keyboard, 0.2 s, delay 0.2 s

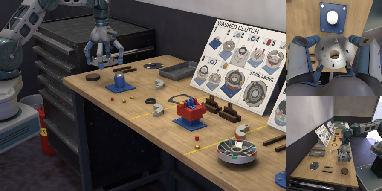R -197 553 1925, 0 100 -2, -99 0 14, 116, tips 0 -68 158, 68 0 158, 0 68 158, -67 0 158. Base. Camera 654, -2 35 94, 100 5 0

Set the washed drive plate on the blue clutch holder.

> d17 f2 s21 x15
